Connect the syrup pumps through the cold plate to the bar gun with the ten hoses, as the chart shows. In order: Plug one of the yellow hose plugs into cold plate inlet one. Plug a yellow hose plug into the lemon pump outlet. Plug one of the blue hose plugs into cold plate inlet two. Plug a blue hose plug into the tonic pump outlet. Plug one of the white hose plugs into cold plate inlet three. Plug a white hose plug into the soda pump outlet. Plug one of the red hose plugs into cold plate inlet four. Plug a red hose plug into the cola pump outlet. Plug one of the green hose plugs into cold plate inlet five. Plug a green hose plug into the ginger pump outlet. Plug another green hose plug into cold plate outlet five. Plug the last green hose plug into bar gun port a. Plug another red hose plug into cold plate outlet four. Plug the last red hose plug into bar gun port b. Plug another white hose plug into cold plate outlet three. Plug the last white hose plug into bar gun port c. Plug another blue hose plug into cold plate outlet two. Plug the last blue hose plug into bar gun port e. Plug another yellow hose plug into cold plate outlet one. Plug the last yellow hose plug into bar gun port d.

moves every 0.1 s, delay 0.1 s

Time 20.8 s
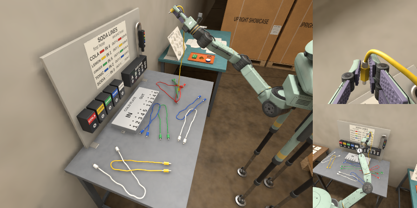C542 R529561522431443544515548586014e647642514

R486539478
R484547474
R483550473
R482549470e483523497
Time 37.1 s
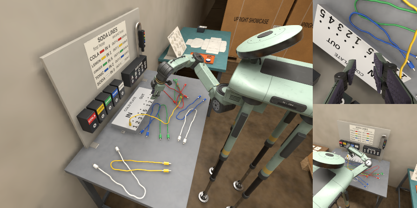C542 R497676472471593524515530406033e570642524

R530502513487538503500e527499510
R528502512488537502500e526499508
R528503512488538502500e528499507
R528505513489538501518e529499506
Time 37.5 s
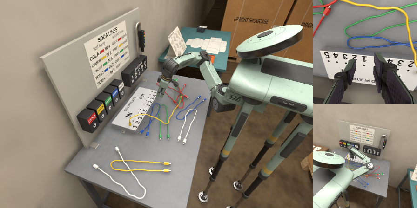C542 R509677478479596520462511408032e582641528

R529508513490539501500e530499506
R527510511491538501500e529499504
R525514510492538500500e528499503
R523518510492538499500e527498501
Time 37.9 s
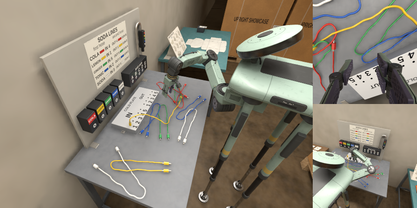C542 R521681483487598515418498442049e595641530

R521521509493538499500
R519524508494540499500
R516525507495539499500
R514526506496538498500
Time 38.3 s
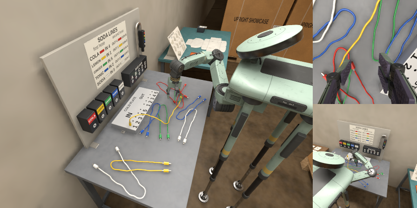C542 R530690486496599511400496496051e606640531

R513528505497537498500
R511528505497534498500e510495497
R507521503498521499500
R503515501
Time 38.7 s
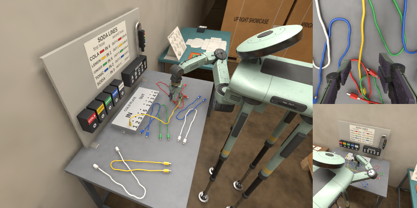C542 R535702489503600506411500545051e611639530

R501508500
hold
hold
hold
R499506497500501500479
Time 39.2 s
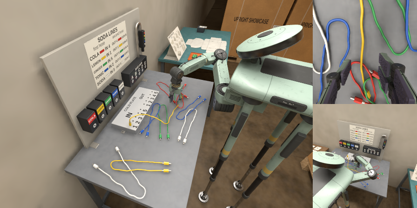C542 R535704489503600506412500547051e612639530

R499513494499503500500
R499521491499505501500
R498526491499505501500
R499528493498505501500
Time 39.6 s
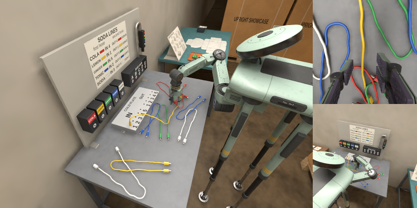C542 R535709486503600505414500551039e610641531

R499526496498504501500
R500520499
R500514499
R500509500
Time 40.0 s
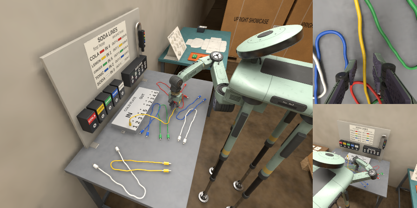C542 R535720485502600503417500555030e607645533

R500506500
hold
R500501500
R500500500500501500470
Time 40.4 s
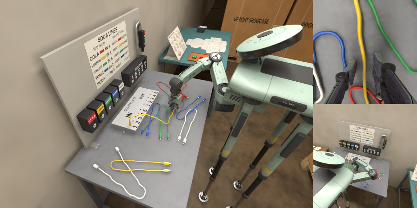C542 R535723484502600503417500555030e607647533

hold
hold
hold
hold
hold
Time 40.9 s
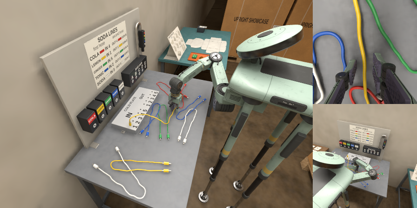C542 R535723484502600503417500556029e607647533

hold
hold
hold
hold
